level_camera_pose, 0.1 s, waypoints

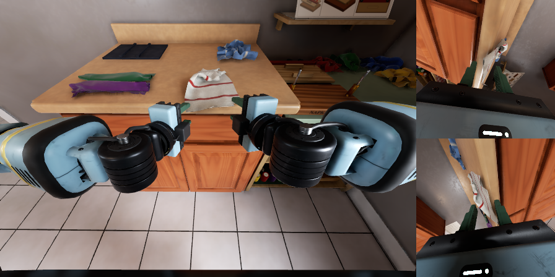R 75 228 306, -26 31 92, 1 95 -32, 39. L -62 246 306, 27 30 92, 1 -95 30, 40. Base. Head 0 49. Camera 1156, 0 75 66, 100 0 0
R519557326474531592501595468039 L484561326527530592501405530040 B500500500 E500500

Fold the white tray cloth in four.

R519557326474531591501595468039 L485562329527531591501405532040 E501500
